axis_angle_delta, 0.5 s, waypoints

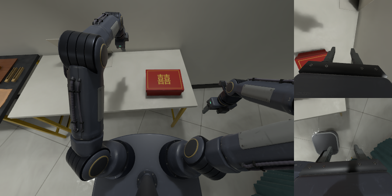R 291 -360 193, 0 0 -100, 0 -100 0, 70. L 697 147 318, 50 0 -87, 87 0 50, 50. Base. Head 0 60. Camera 38 -4 778, 50 0 -87, 0 -100 0

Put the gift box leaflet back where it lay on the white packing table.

right position: 0.0 0.1 0.0; rotation: -0.96 0.23 -0.16 0.1
left position: 0.0 0.1 -0.1; rotation: -0.89 0.38 -0.26 0.1
base: 5.7 14.0 1.4
head: 0.0 -0.1
